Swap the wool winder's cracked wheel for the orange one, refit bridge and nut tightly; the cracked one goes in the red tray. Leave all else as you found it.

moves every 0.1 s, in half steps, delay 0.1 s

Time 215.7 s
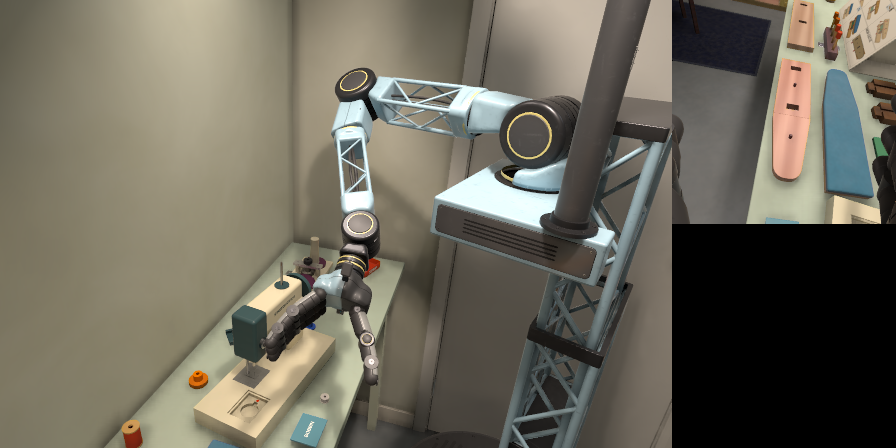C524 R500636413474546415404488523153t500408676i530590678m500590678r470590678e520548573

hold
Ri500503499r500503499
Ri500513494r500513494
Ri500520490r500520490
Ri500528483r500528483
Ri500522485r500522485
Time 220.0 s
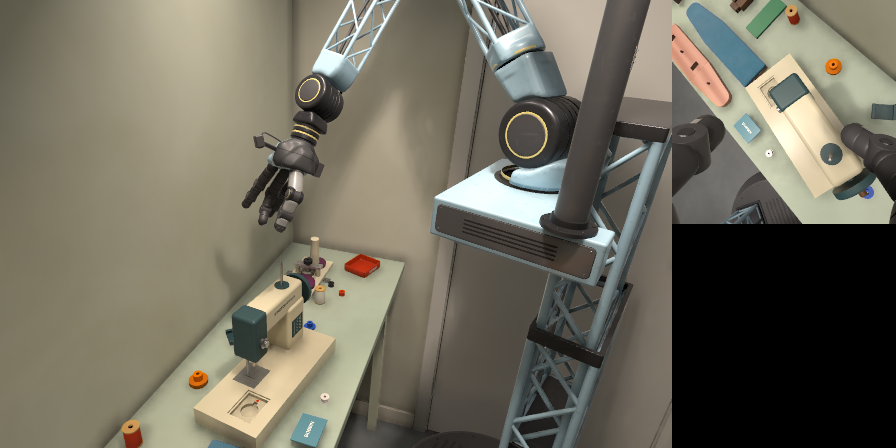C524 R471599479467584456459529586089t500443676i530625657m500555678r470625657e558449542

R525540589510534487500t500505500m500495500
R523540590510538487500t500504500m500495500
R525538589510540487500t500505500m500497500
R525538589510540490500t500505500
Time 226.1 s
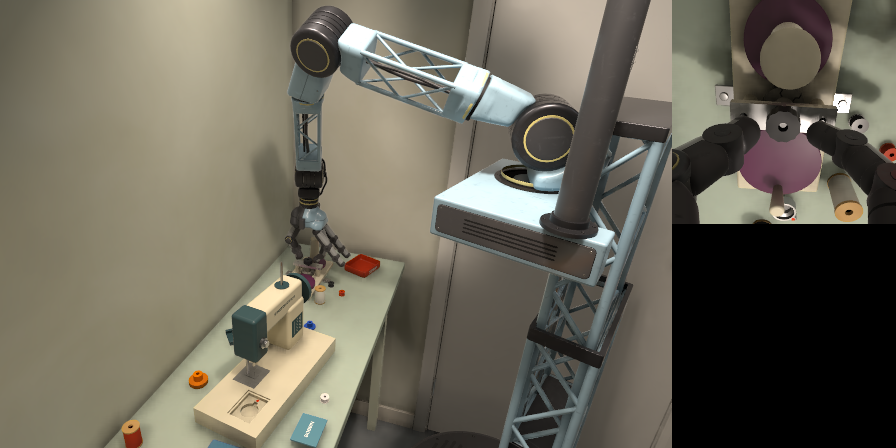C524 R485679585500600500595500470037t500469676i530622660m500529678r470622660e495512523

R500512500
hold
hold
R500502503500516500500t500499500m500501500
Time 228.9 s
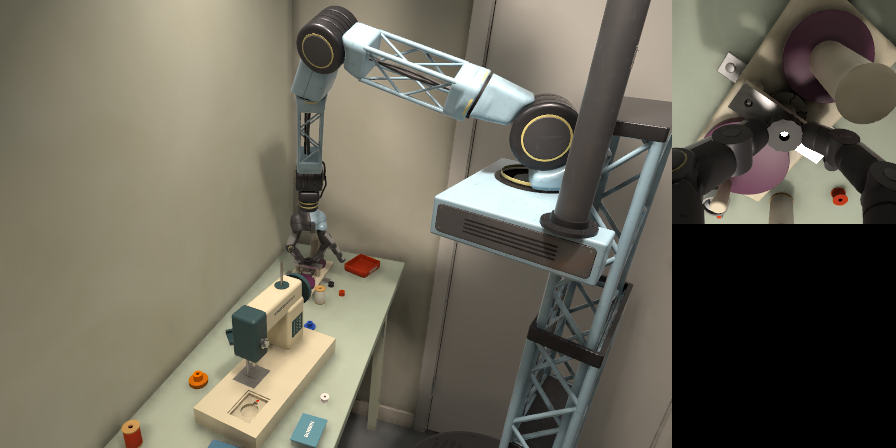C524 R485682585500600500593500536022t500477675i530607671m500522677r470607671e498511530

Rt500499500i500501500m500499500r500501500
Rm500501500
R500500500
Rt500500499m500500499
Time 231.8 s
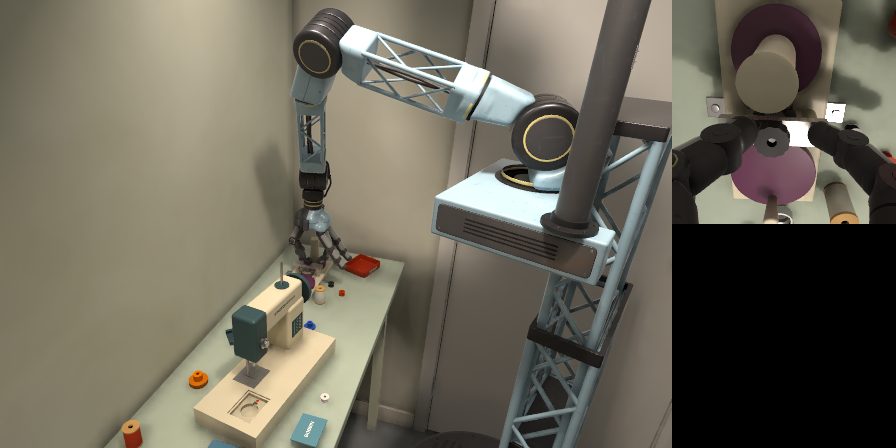C524 R487681586499600500595501469039t500467676i530616665m500529678r470616665e496513525

R481500476t500502499i500506495r500506495
R460500506t500503499
R468500524
R499502533t500501500i500505496r500505496
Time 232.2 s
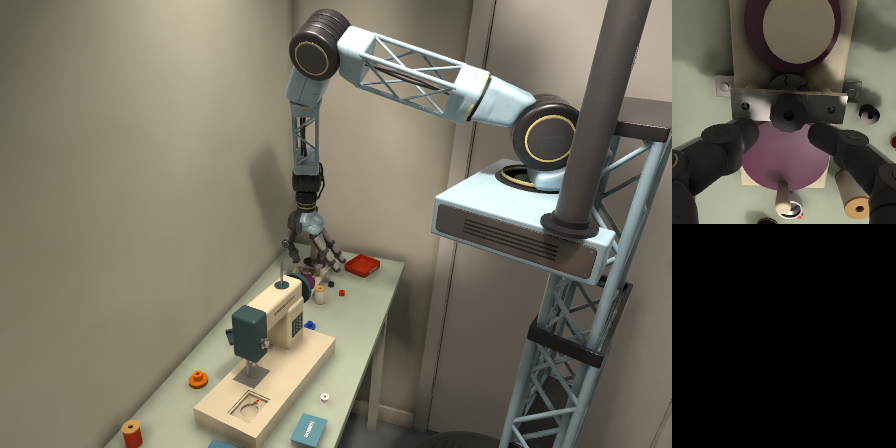C524 R482681583500600500595500469038t500468676i530618663m500529678r470618663e494513521

R513498538i500505496r500505496
R510498541i500505496r500505496
R521500521t500499500i500504496r500504496e507498518
R544500498m500496499e510486515
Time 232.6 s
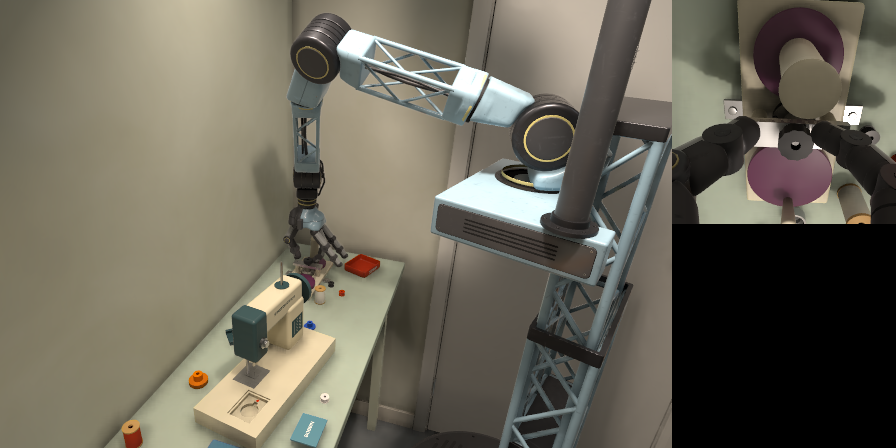C524 R484681590500600500595500469039t500469676i530622659m500531678r470622659e495516524

R532498478m500498500
R500498469
R483502458t500501500m500501500
R492502453
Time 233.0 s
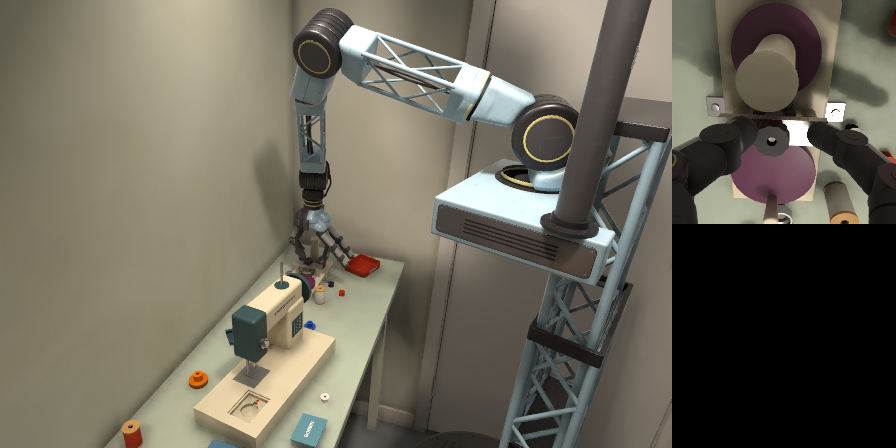C524 R487681586500600500595501469039t500466676i530624657m500529678r470624657e496513525

R491500472
R482500496t500503500
R482500519
R497500531t500501500
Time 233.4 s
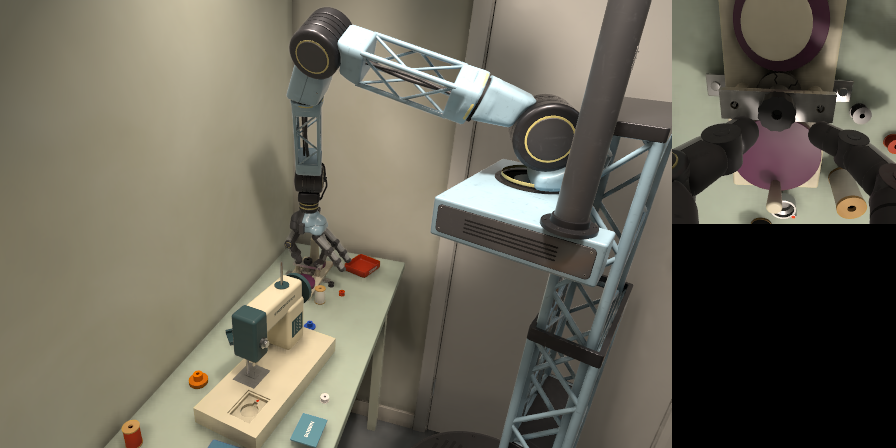C524 R484681581500600500595500469039t500468676i530624657m500530678r470624657e494513521

R510500527
R507500513
hold
hold
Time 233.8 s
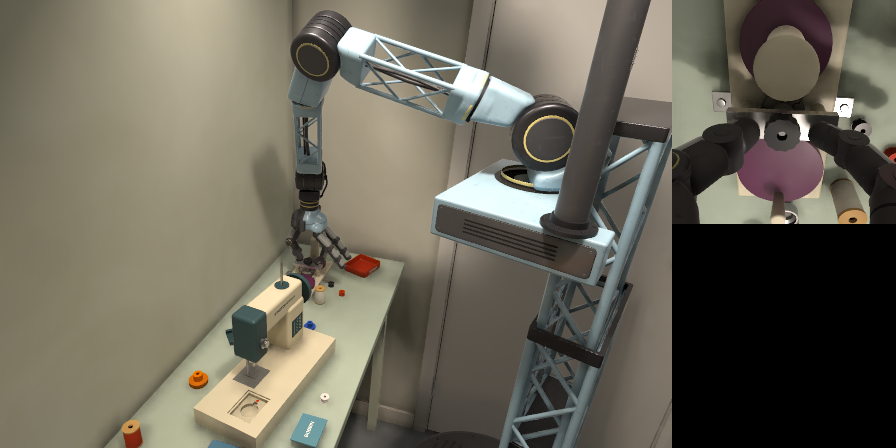C524 R485681586500600500595500469038t500469676i530624657m500530678r470624657e495514523

hold
R494498486
R486498475
R477500478
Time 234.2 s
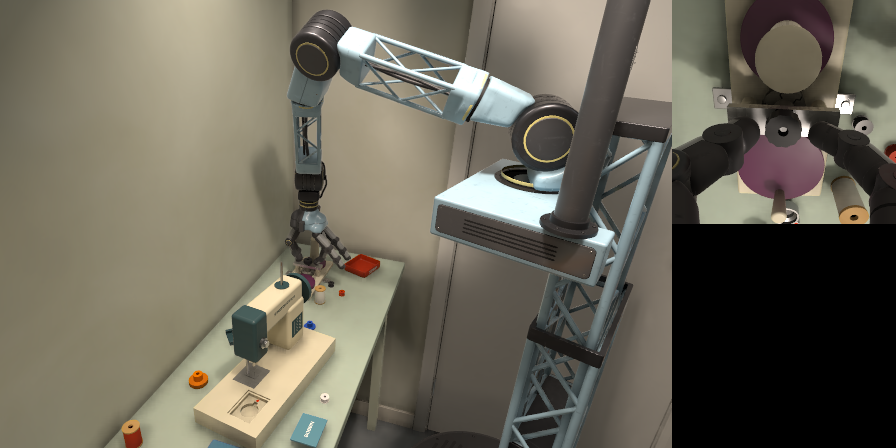C524 R484681584500600500595500469038t500469676i530624657m500530678r470624657e495514523

R477500497
R493500518
R510500530
R513500538m500499500
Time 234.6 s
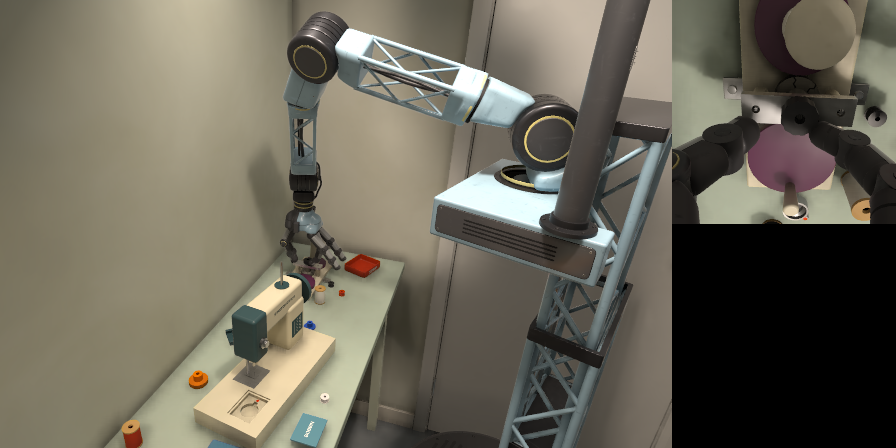C524 R482681584500600500595500469039t500469676i530624657m500531678r470624657e494515520

R509500540
R524500521m500496500
R542498497e510484515
R531498477
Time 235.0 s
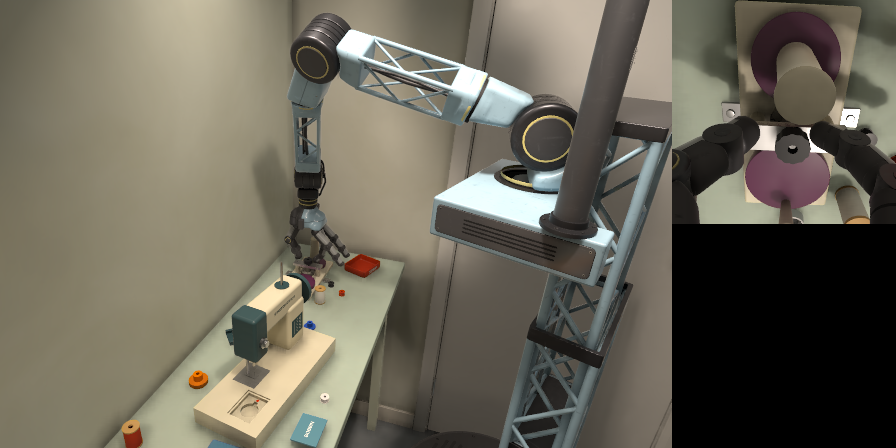C524 R487681589500600500595500469038t500469676i530624657m500529678r470624657e496514526

R498498467m500500499
R485502458m500501500
R490502456
R479500479t500502499
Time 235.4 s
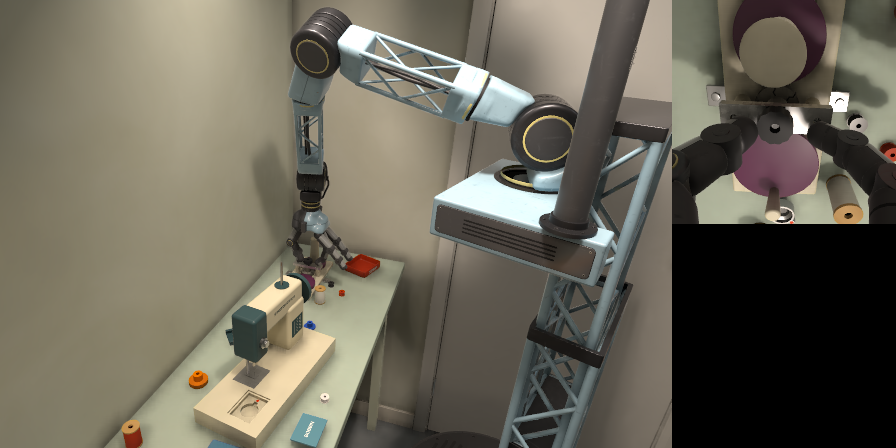C524 R486681583500600500595500469039t500467676i530624657m500529678r470624657e495513523

R459500507
R472500526
R502502533
R513498538
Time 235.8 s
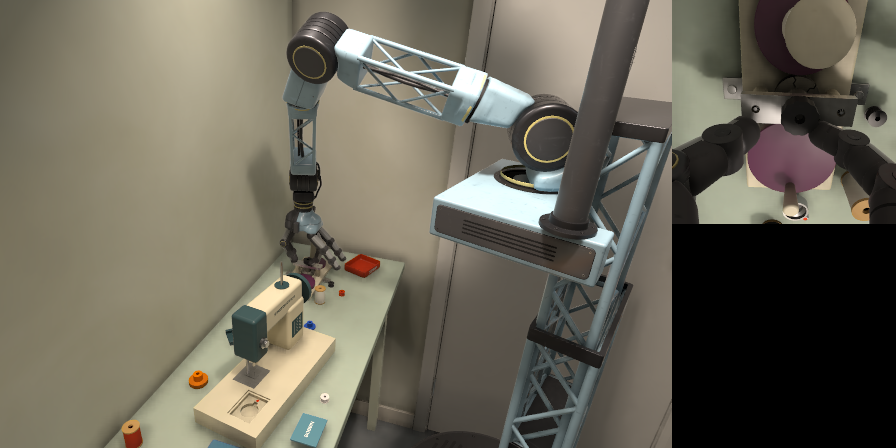C524 R482681584500600500595500469039t500469676i530624657m500531678r470624657e493515520

R510498541t500499500
R523500522m500497499
R542500497m500495499
R531498477m500498499
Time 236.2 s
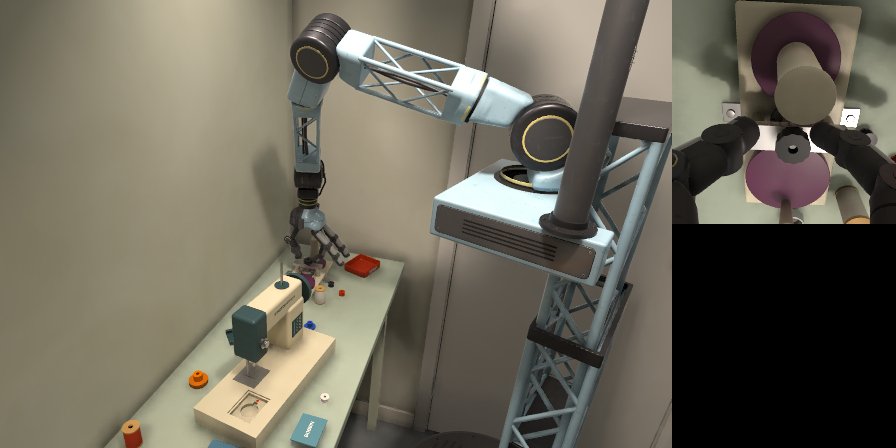C524 R486681589500600500595500469039t500468676i530624657m500530678r470624657e495515525

R498498467e494492477
R486502458t500501500
R491502455m500501500
R491500475t500502500
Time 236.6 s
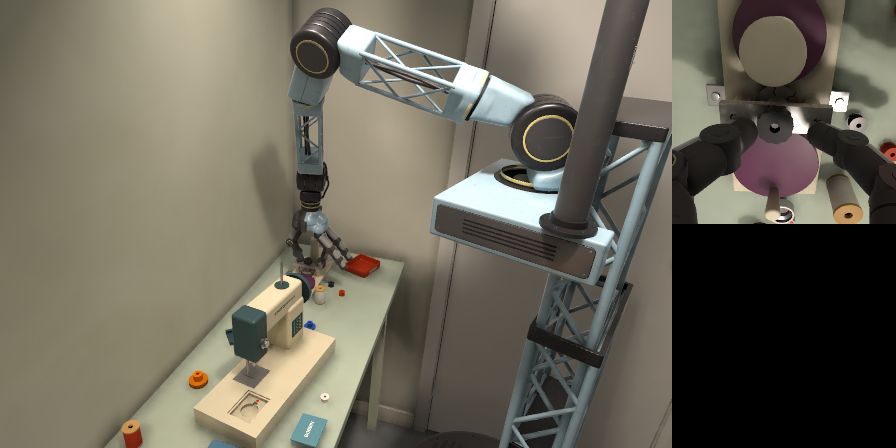C524 R486681582500600500595500469039t500467676i530624657m500529677r470624657e495513523

R480500500
R485502521
R500500531
R509498525
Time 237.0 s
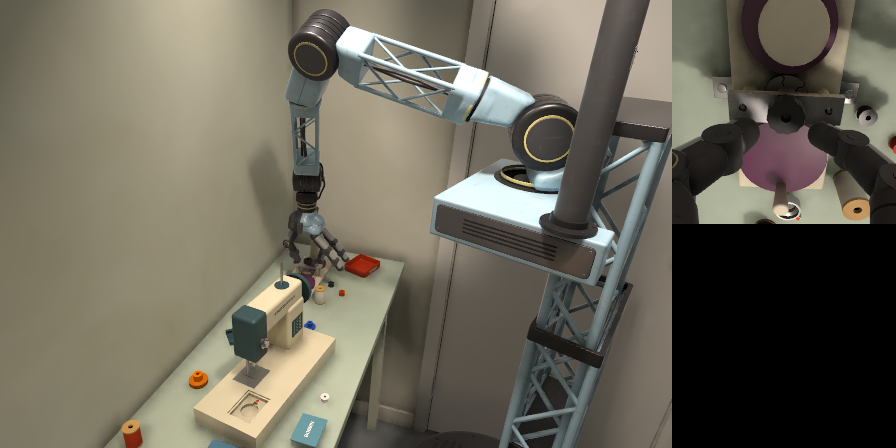C524 R484681583500600500595500469038t500468676i530624657m500529678r470624657e494513521

hold
hold
R500500497
hold
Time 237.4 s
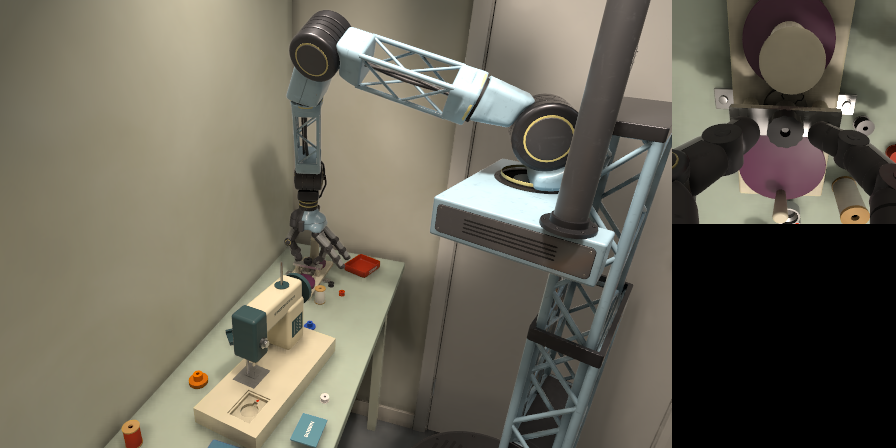C524 R485681585500600500595500469038t500469676i530624657m500529678r470624657e495514523

R501500501
R500500500500502500500
R501504501500514500500
R506504503500532500500
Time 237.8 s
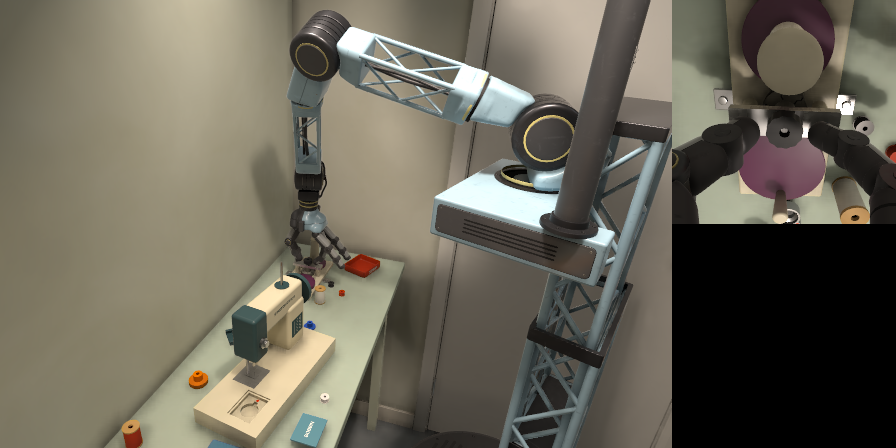C524 R485681585500600500595500468038t500469676i530624657m500529678r470624657e495514523

R504504501500558500500e483528469
R501502501500580500500
R499502499500574500500e477536449
R500500500500542500500
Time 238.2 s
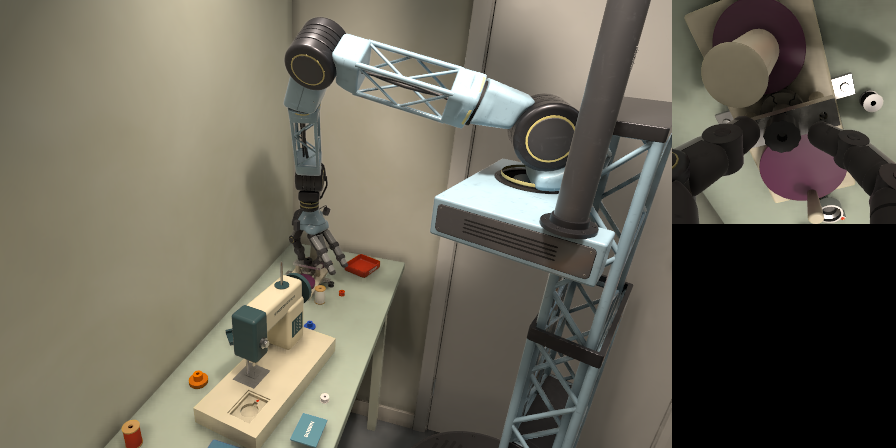C524 R485682585500600500573500431038t500469676i530624657m500529678r470624657e492518518

hold
hold
Rt500503500m500498500
R500500500500500500500t500506500m500495500
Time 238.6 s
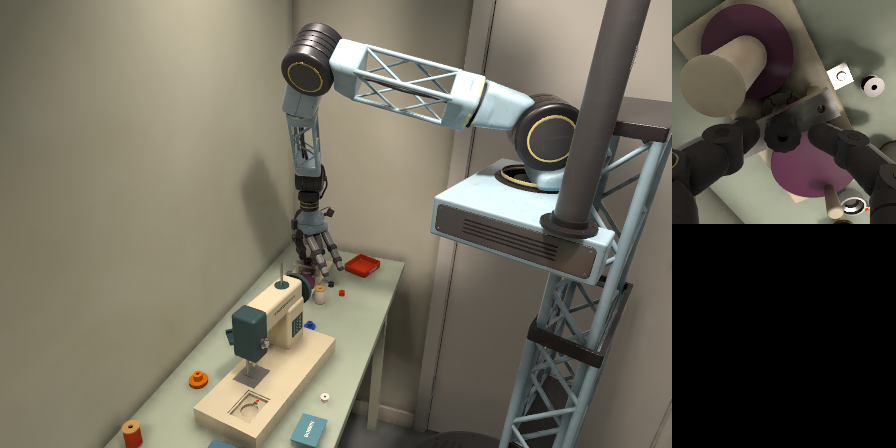C524 R485682586500600500565500424037t500469676i530624657m500529677r470624657e490521514

Rt500509500m500491500
Rt500505500m500491500
Rt500499500m500496500
Rt500506498i500499501m500493498r500499501
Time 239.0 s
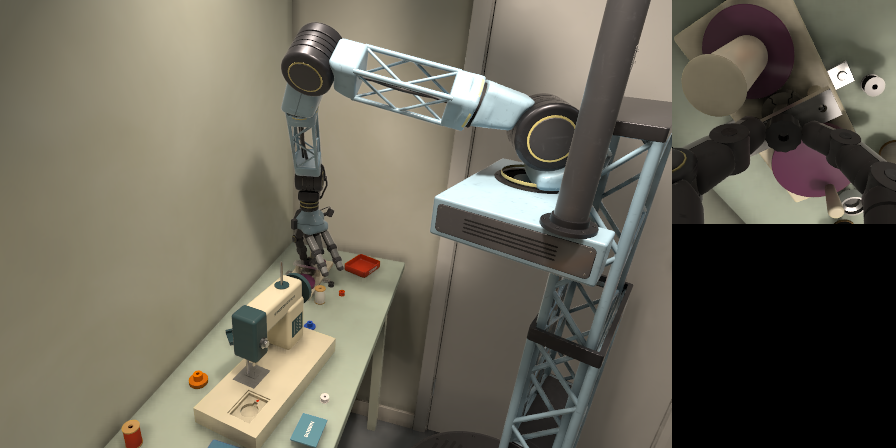C524 R485681586500600500565500424027t500474676i530624657m500523678r470624657e490520514

Rt500521492i500495505m500472488r500495505
Rt500534484i500493506m500455474r500493506
R500500500500492500500t500537481i500493506m500450468r500493506
R500500500500478500500t500537481i500492506m500449468r500492506
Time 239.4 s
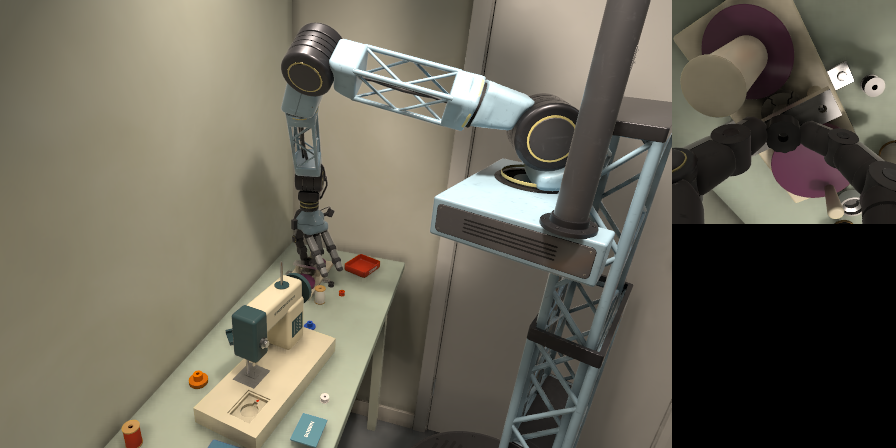C524 R485682586500600500565500424023t500476675i530619662m500521677r470619662e490521514

R500500500500466500500i500492506r500492506
R503500500500462500500i500492506r500492506
R501500499500460500500i500492505r500492505
R501500499500460500500i500492505r500492505e504494510
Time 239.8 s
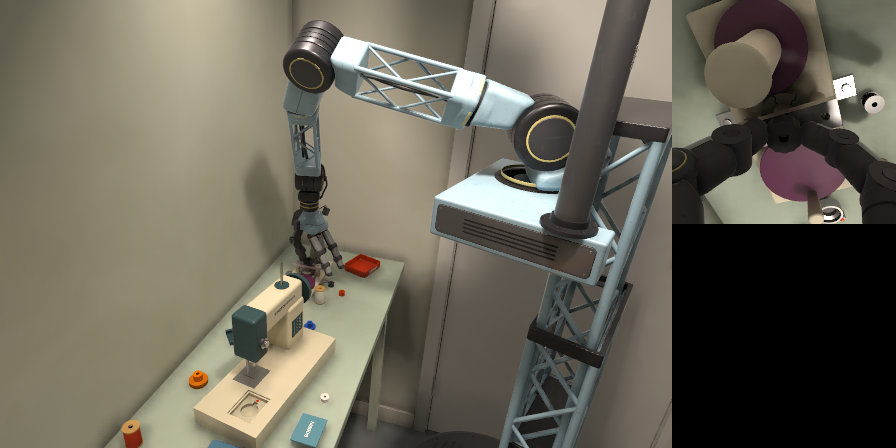C524 R485682586500600500580500441022t500476675i530611668m500521677r470611668e491519516

R501500499500460500500
R501500499500460500500i500494503r500494503
R501500499500460500500
R503500500500460500500i500496502r500496502
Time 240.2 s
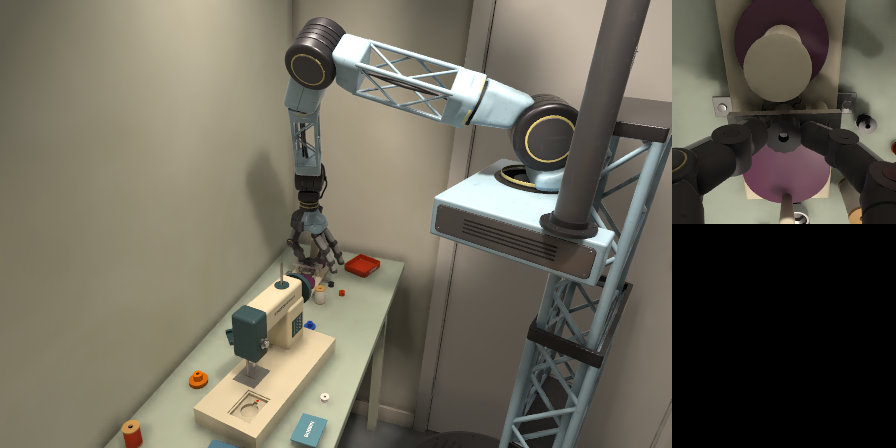C524 R485682586500600500594500465022t500476675i530602673m500521677r470602673e492518518

R503500500500460500500i500495502r500496502e506492511
R503500500500460500500
R501498499500452500500
R503498500500438500500i500497501r500497501
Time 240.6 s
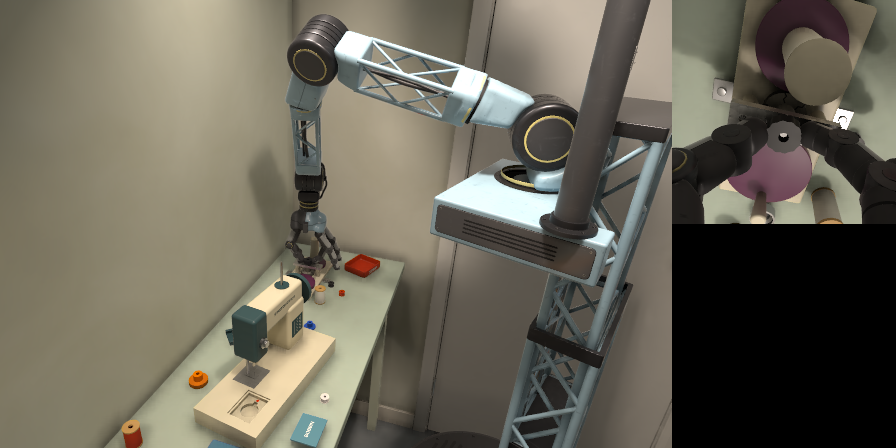C524 R485682586500600500600500492022t500476675i530597675m500521677r470598675e493516521

R503500500500426500500
R503498500500420500500e516482530
R503498500500434500500t500521492i500501500m500469486
R503498500500462500500t500502499m500496499r500501500
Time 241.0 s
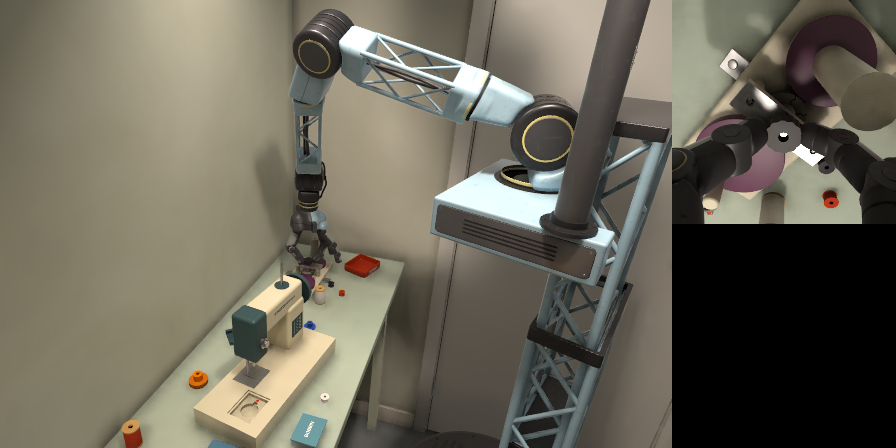C524 R485682586500600500589500546022t500476675i530595676m500521677r470595676e496513527

Rt500499500m500500501
R503500500m500501500
Rt500500499
hold
Rt500497499m500504499
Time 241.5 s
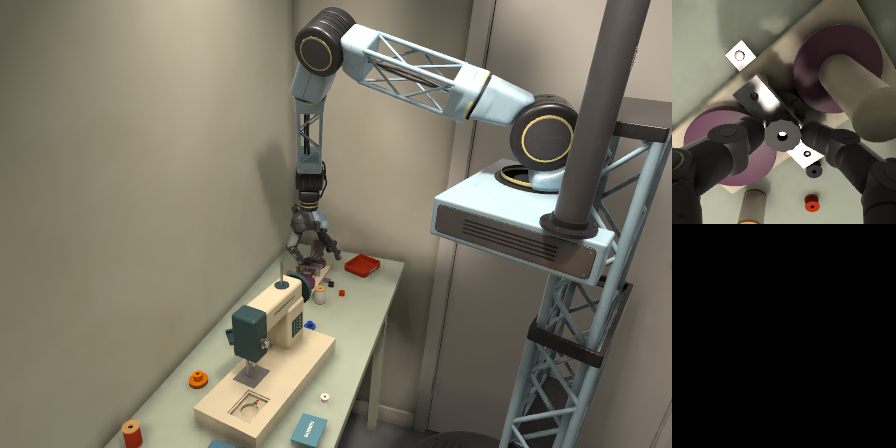C524 R485682586500600500586500551028t500472675i530596676m500523678r470596676e497512528

Rt500495500i500514492m500507500r500514492
Rt500495500i500518489r500517490
Rt500497501i500522486m500503501r500516490
R500498500500506500500t500499501i500516489r500515489
R500496500500520500500i500510492r500512490
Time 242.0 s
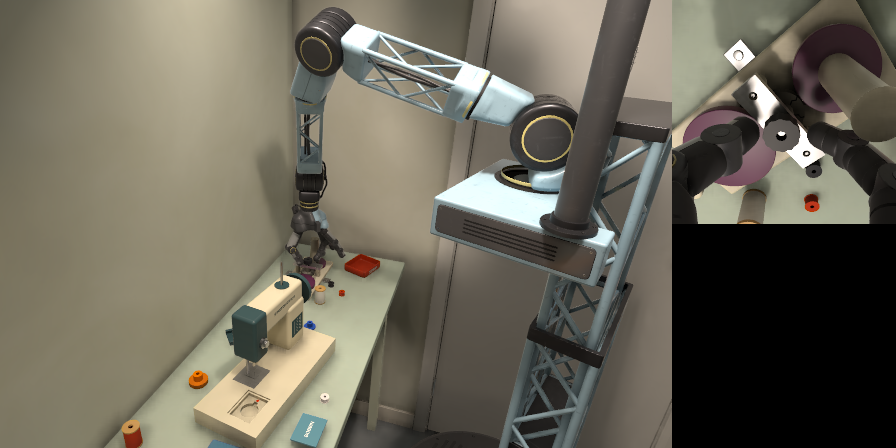C524 R485682586500600500586500551038t500468675i530613666m500529678r470611667e497512528

R501496499500542500500i500506495r500509493
R501498499500568500500r500505496
R500498500500588500500
R499500499500594500500r500501499e480522461
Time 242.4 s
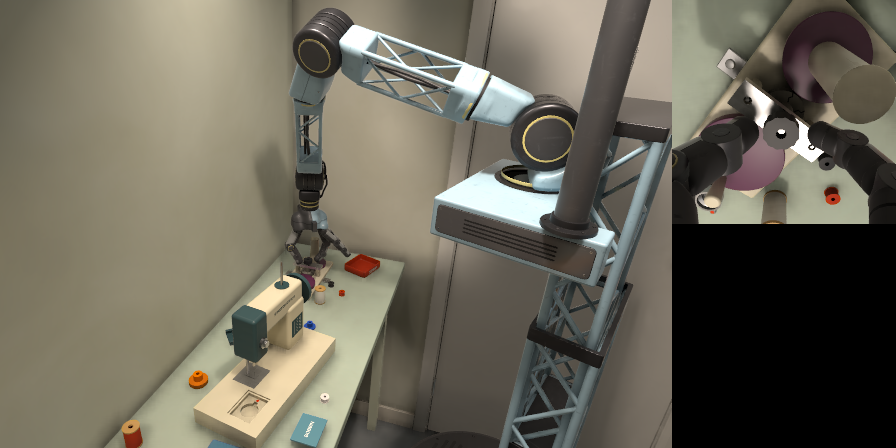C524 R486681586500600500597500526038t500468676i530624657m500529678r470624658e496513525

R497500497500586500500
R494500486500552500500
R490500479500520500500
R481500485
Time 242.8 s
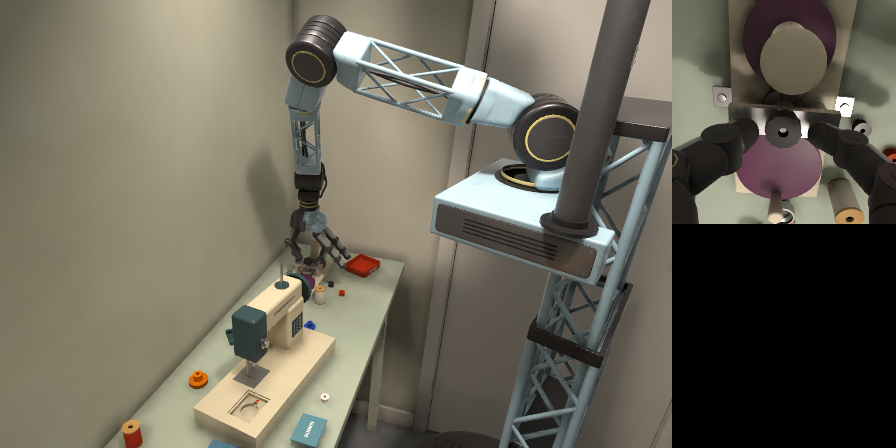C524 R485681585500600500596500470038t500468676i530625657m500529678r470625657e492517518

R477500500
R492500517e499510501
R512500528e503508517
R513498538e506508528
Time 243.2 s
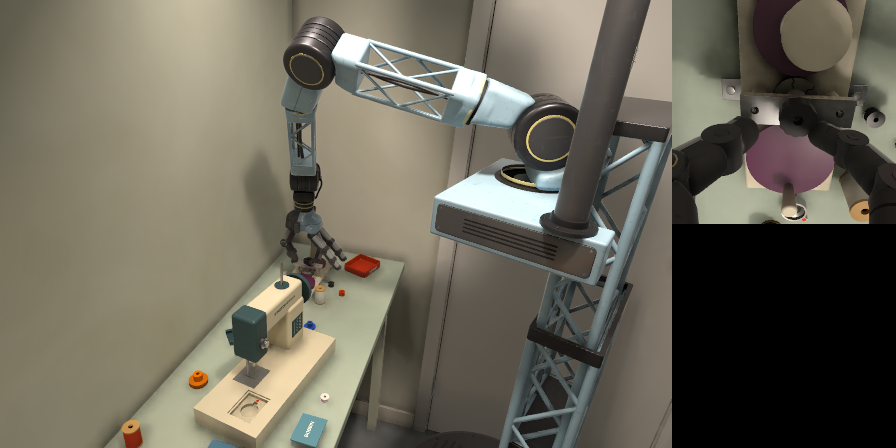C524 R482681584500600500595500469039t500468676i530624657m500530678r470625657e492518516

R510498538e506504525
R527500518e509492523
R544500493e510480515
R527498476e504482499
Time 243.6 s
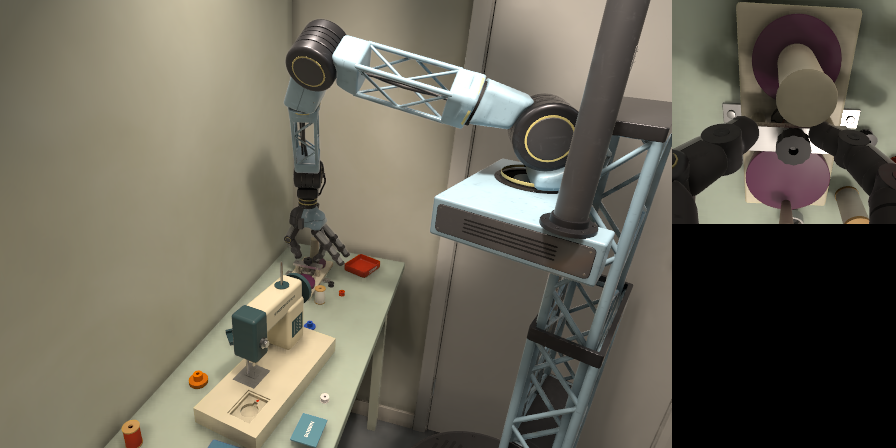C524 R485681590500600500595500470039t500468676i530624657m500530678r470625657e493518521

R495498468e496492479
R486502458e493494470
R494502455t500503500e494492472
R491500475t500504499e494500477
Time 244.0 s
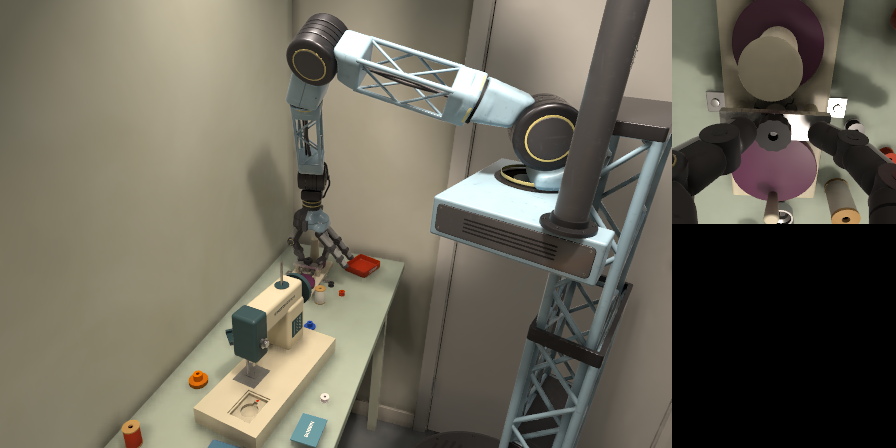C524 R487681584500600500595500469041t500466676i530624657m500529678r470625657e493515519

R480500500
R486500523t500504499
R500500531t500501500
R510500524t500499500
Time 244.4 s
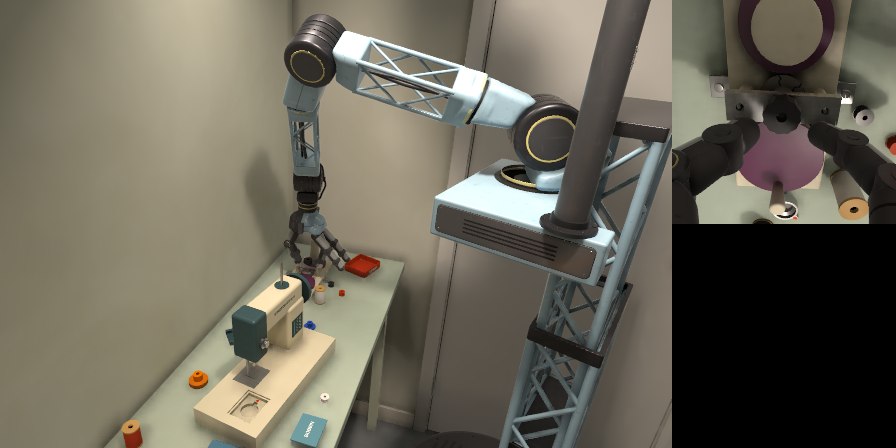C524 R484681583500600500595500470037t500469676i530624657m500529678r470625657e492516516

R504500510
hold
hold
R500500497
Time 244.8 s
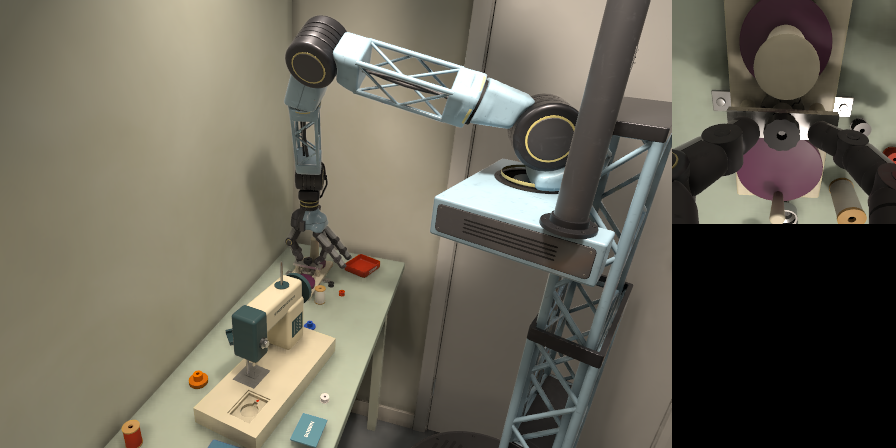C524 R485681586500600500595500470038t500468676i530624657m500529678r470625657e492517519

R493500485
R483500472
R467500479
R462500499
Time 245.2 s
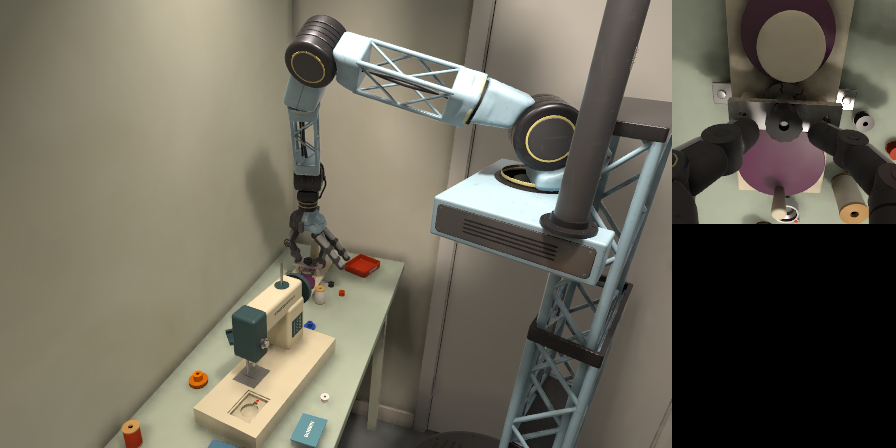C524 R484681583500600500595500470038t500468676i530624657m500529678r470625657e492516517

R483500514
R511500520
R523498528
R517498537m500496499
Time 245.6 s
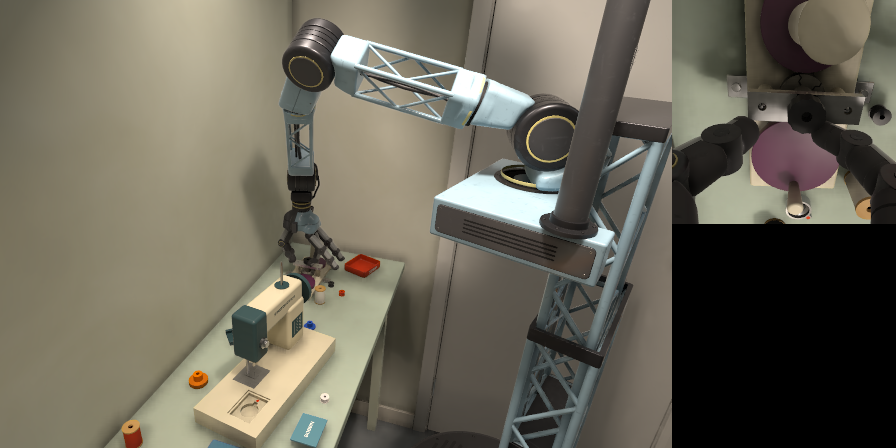C524 R481681583501600500595499470041t500468676i530624657m500532679r470625657e491518516

R500498540m500495499e503510520
R496500535e502512516
R530500512m500492498e507494518
R566500490m500491498e514470523
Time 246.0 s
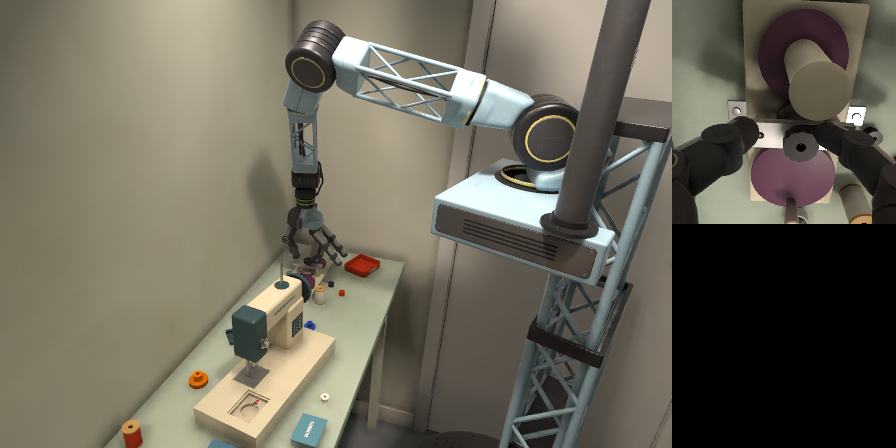C524 R482681590500600500595500470043t500468676i530624657m500534679r470625657e492520520

R551498477m500496499e510474510
R503498477m500501500e500490492
R476502468t500502500m500503501e491502472
R480500458t500503500e491496466
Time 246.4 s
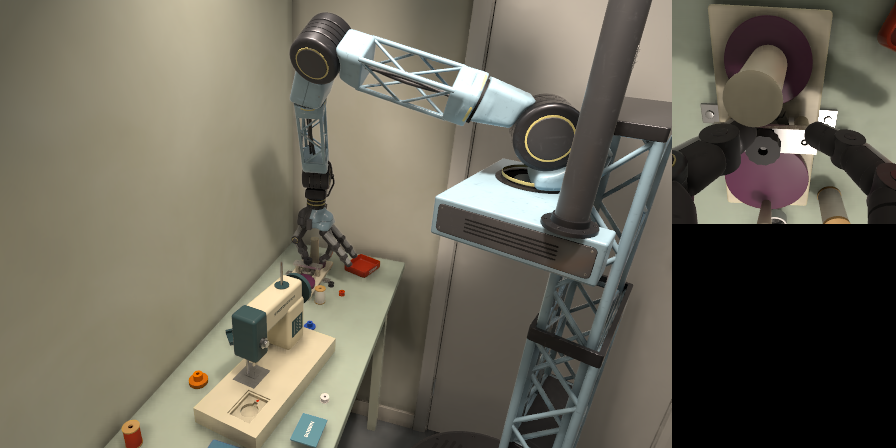C524 R490681588500600500595500469038t500466676i530624657m500527677r470625657e494516522

R501498456t500504500e496490473
R507500465t500505499
R472502492
R436500516t500507499
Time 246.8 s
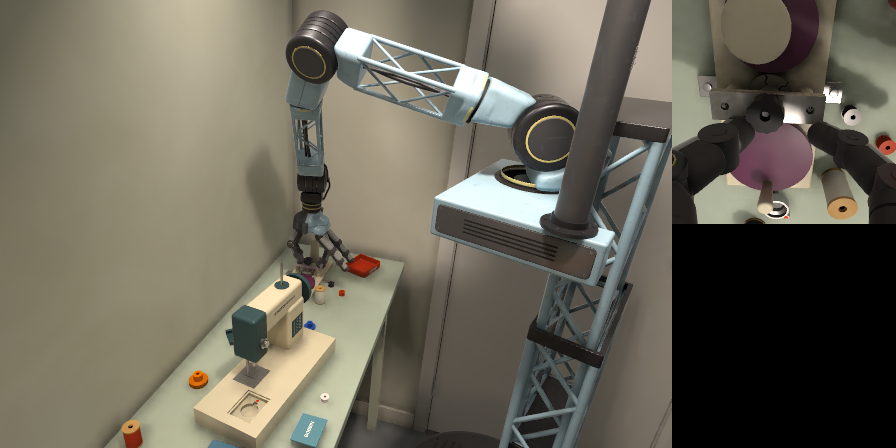C524 R488681580500600500595500470041t500465677i530624657m500529678r470625657e493514517

R451500527t500503499
R497500525t500499500
R523500531
R519498538m500497499
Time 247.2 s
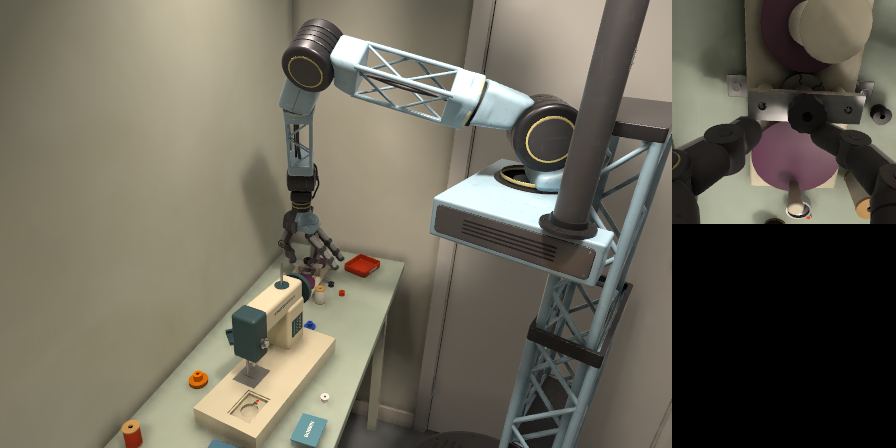C524 R480681583501600500595499470039t500470676i530624657m500532679r470625657e491518515

R500500540m500496499
R496500533m500494499
R530500512e506496517
R566500490m500492498e513472518
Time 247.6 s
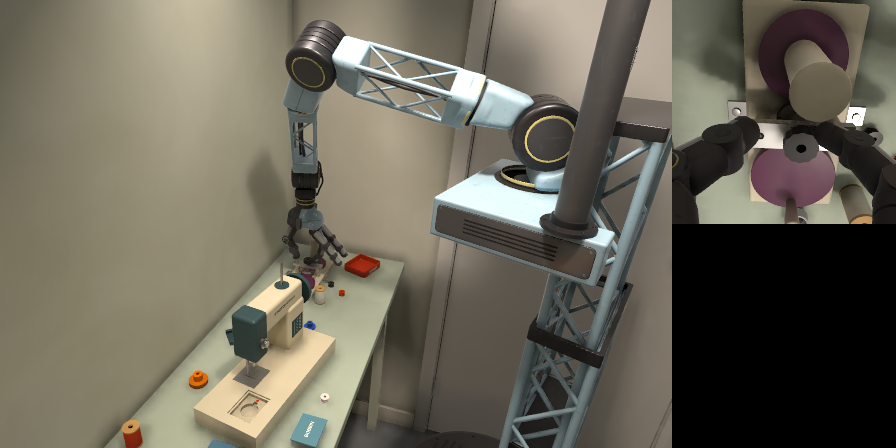C524 R482681590500600500595500470042t500469676i530624657m500534679r470625657e492519520

R551498477m500496499e509474506
R503498475m500501500
R476502468
R480500458t500503499
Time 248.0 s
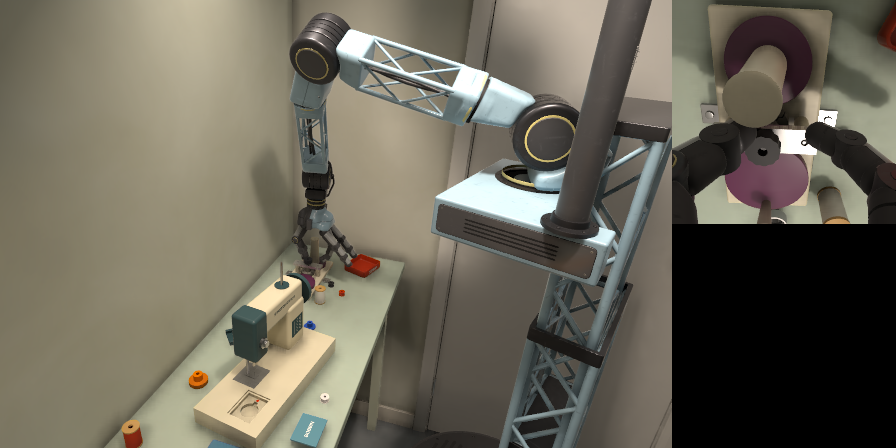C524 R490681588500600500595500469039t500466676i530624657m500527677r470625657e494516522

R500498458t500504499
R505500463
R473500490t500506499
R438500518
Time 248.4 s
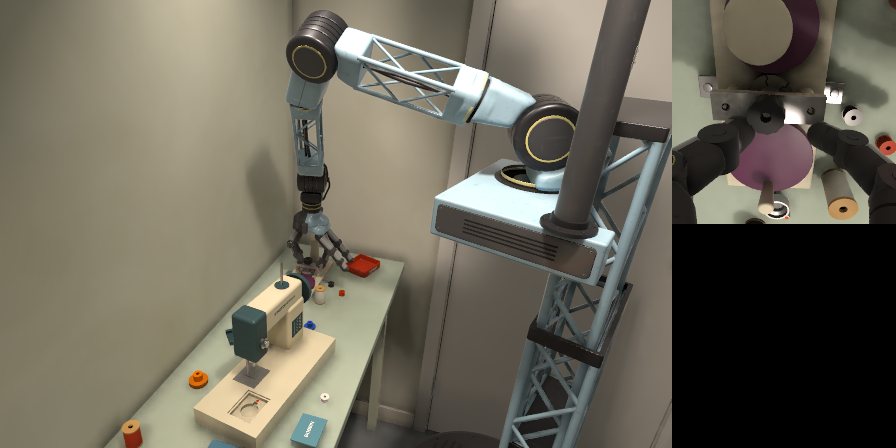C524 R487681580500600500595500470041t500465676i530624657m500529678r470625657e493514517

R452500529t500503499
R496502524t500499500
R521500530e506502523
R519498538m500497500e506504525
